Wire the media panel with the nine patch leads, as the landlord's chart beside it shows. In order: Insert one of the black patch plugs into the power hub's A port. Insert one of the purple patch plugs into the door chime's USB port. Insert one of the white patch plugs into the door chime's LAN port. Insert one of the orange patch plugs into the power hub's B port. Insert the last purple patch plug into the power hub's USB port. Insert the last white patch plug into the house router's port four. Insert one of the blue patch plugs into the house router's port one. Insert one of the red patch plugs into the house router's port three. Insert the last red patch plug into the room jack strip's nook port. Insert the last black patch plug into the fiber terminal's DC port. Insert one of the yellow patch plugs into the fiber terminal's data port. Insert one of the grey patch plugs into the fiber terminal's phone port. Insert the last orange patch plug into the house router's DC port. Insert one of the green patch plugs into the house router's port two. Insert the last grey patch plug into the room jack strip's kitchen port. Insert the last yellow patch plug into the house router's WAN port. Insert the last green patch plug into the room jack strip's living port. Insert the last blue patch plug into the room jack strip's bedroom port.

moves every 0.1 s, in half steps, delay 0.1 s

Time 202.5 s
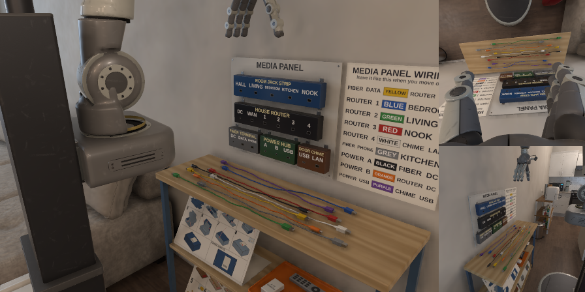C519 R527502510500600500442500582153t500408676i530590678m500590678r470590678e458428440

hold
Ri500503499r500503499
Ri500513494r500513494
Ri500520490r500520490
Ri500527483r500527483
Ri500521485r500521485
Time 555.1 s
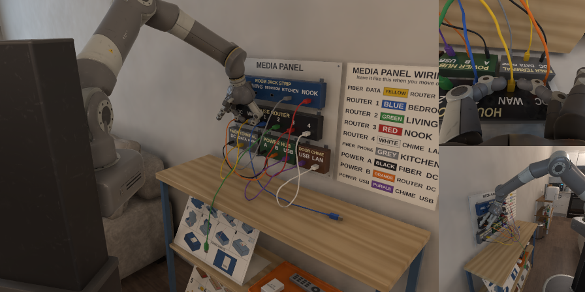C519 R526590581521594528428496569019t500478658i530625657m500520660r470625656e441484505

Rt500500499
hold
hold
hold
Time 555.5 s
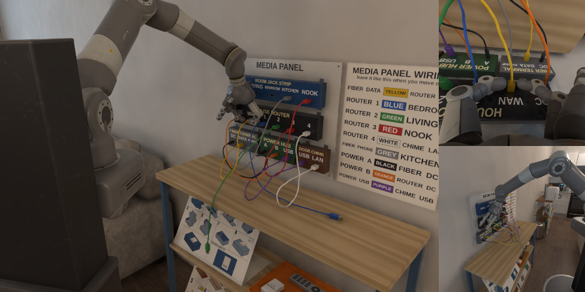C519 R526590581521594528428496569019t500478657i530625657m500520660r470625656e441484505

hold
Rt500499501
hold
hold
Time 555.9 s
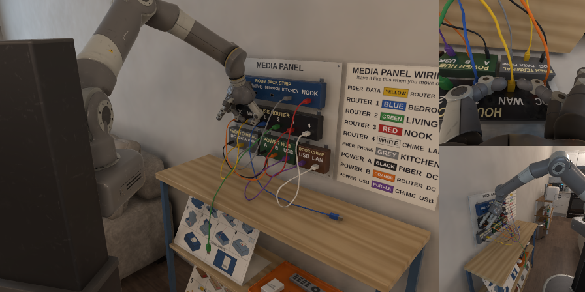C519 R526590581521594528428496569019t500478658i530625657m500520660r470625656e441484505

hold
hold
hold
hold
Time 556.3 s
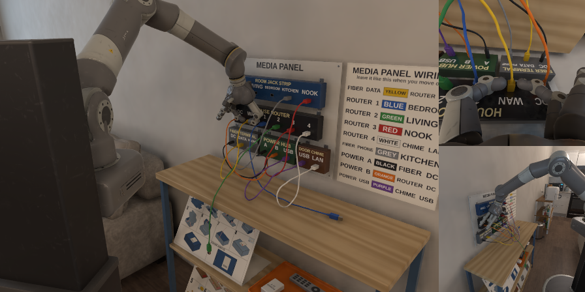C519 R526590581521594528428496569019t500478658i530625657m500520660r470625656e441484505

hold
hold
hold
hold
Re484512513
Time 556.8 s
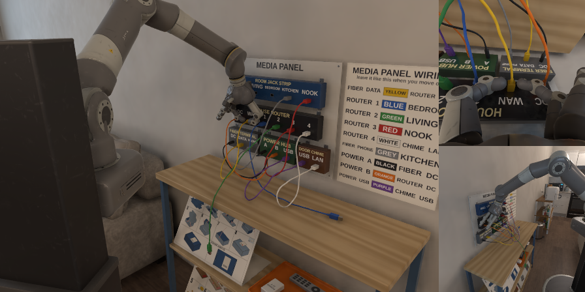C519 R526590581521594528428496569019t500478658i530625657m500520660r470625656e441484505

Re472522522
Re470524522
Re472526522
Re473528523
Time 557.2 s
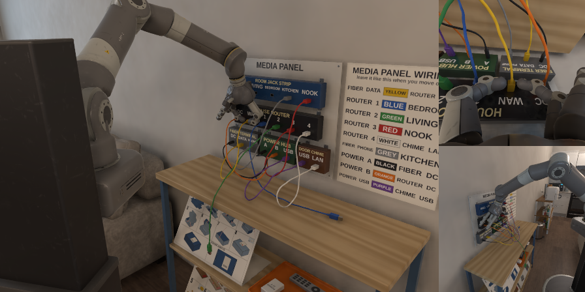C519 R526590581521594528428496569019t500477658i530625657m500520660r470625656e437488509

Rt500501500e473530523
Rt500501500e477526519
R500500500
Rt500499500
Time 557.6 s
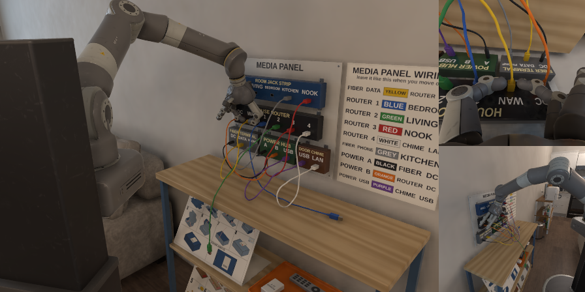C519 R526590581521594528428496569019t500478658i530625657m500520660r470625656e431494514

Rt500499500
hold
hold
R483462485t500501500m500499500r500499501
R465430466t500503499i500497503m500496498r500496503
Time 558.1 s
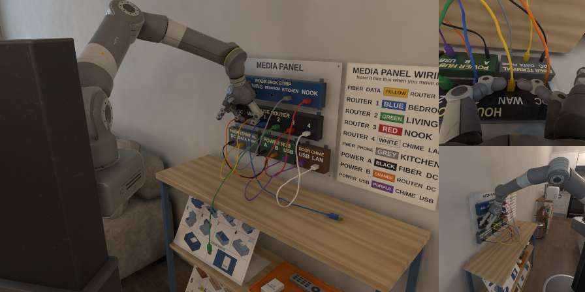C519 R525589581521594528428496569019t500477658i530625657m500520660r470625656e431494514

R454456443t500505498i500493506m500493497r500493506
R450510427496500501500t500499500i500500499m500500501r500501499
R453548424495502504500t500499501i500502498m500502502
R458560424495502504500t500499501r500504497
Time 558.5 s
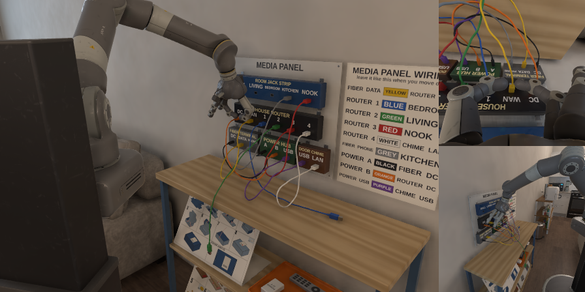C519 R515584568520594527427496569014t500480657i530622659m500516659r470622659e421483507

R460564423495502504500
R462564423495502504500
R460564425495502504500
R460564425495502504500
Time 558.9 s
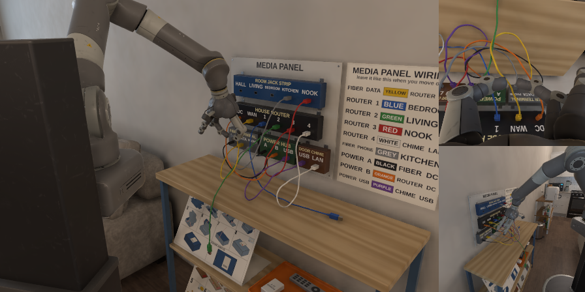C519 R507598551518595524429496570016t500479658i530625657m500518660r470625657e417480504

R460564425495502504500
R460564425495502504500e497500499
R461566427e504506505
R463572433497502503500e511512511
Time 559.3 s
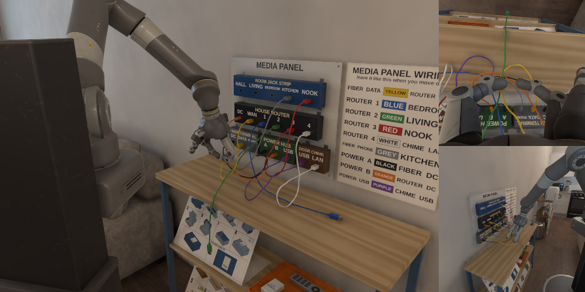C519 R498612534516596522430496571016t500479658i530624657m500518660r470625657e416479503

R471582447e520528524
R477586462e520544535
R485564478498500501500
R492538490
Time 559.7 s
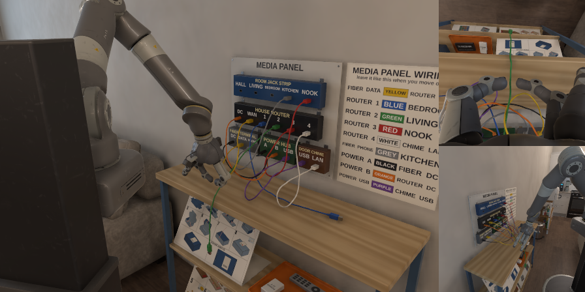C519 R492630524515597520431496572016t500479658i530624657m500518660r470625657e419485508

R497518497
R500508500
hold
hold
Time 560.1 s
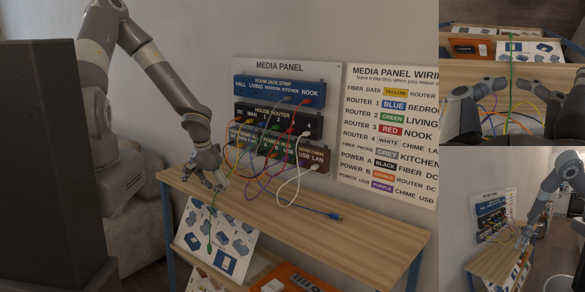C519 R491634523515597520431496572016t500479658i530624657m500518660r470625657e420489510

hold
R504530505
R508558510
R508554510
R504532505
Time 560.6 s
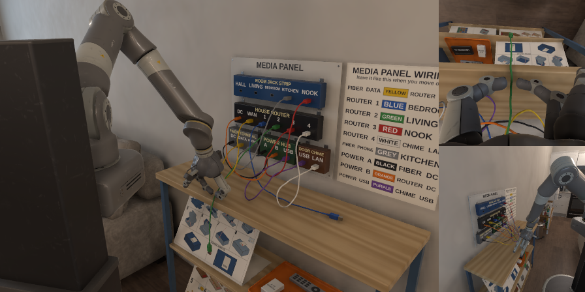C519 R492642525515597519431496572016t500479658i530624657m500518660r470625657e423494514

R502512499
R500504500
hold
hold
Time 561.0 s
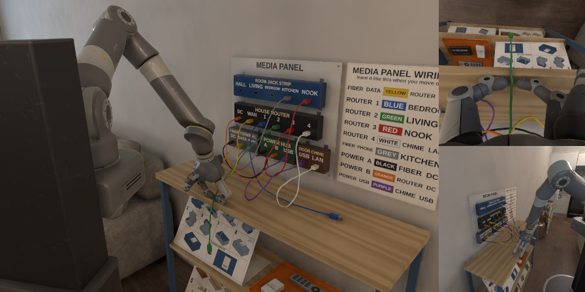C519 R493645525515597520431496572016t500479658i530624657m500518660r470625657e424498516

Rt500505500m500496500
Rt500506500m500495500
Rm500495500
Rt500504500m500495500
Rt500504500m500495500
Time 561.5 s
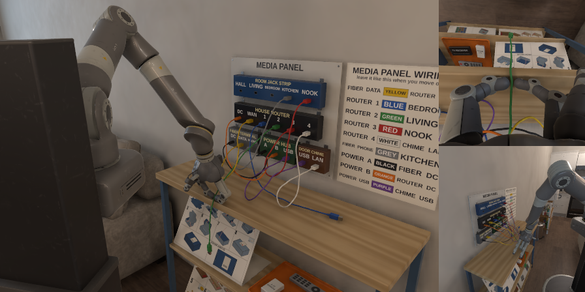C519 R493645525515597520431496572007t500484658i530624657m500514660r470625657e424498516

Rt500504500m500495500
Rt500504499m500494499
Rt500505499m500494499
Rt500503498i500499501m500494497r500499501
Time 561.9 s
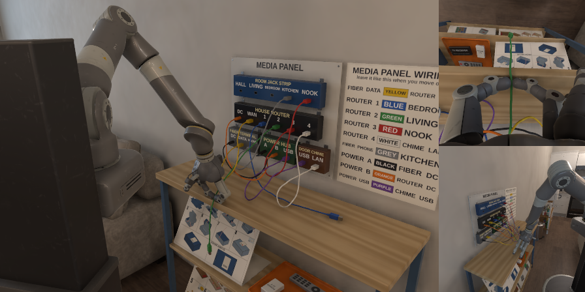C519 R493645525515597520431496572001t500486659i530624657m500510661r470625657e424498516

Rt500507495i500493506m500488493r500496504
R497496499t500509494m500486491r500492507
R491470493t500506496i500492506m500489494r500492507e486474486
R483442485t500506496i500492506r500492507e478448470
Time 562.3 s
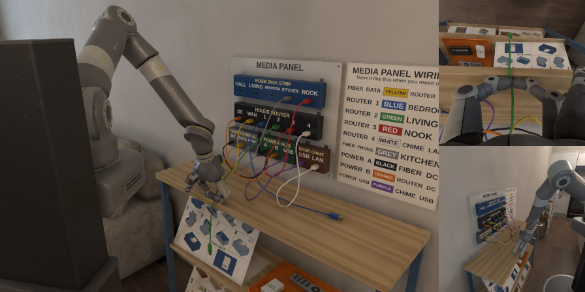C519 R493644525515597520431496572000t500487658i530619661m500510661r470621660e424498516

R481430484501502502500i500492506m500489494r500491506e478434459
R485430489499506503500t500508496i500492505m500487493r500493505e478434453
R489430494498508501500t500509495i500492505m500485492e477436451
R490428495498508501500t500510494i500492505m500484490r500501499e473440448
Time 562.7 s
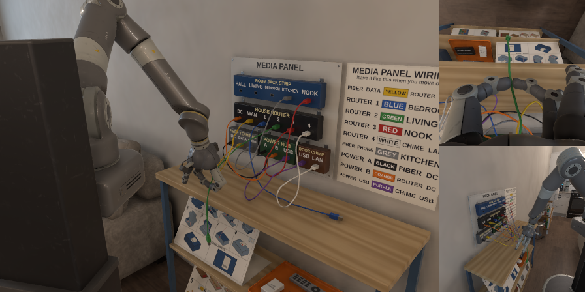C519 R489630522514597520432495573000t500487658i530610668m500509661r470607671e419485508

R490426495498508501500t500511493i500492505m500482489e472446449
R493428498498510501500t500512493i500493504m500481488e465454449
R493428503498510501500t500512493e460464453
R492428507498512501500m500481488
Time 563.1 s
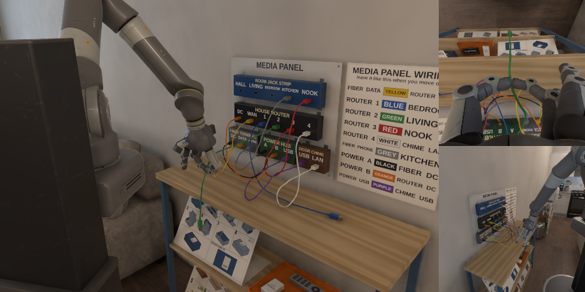C519 R487614521515597518437495577000t500487658i530600674m500509660r470603673e413472496

R492428514498512501500i500498501r500505497
R495430519497514503500
R496430523497514503500
R495434526498514501500
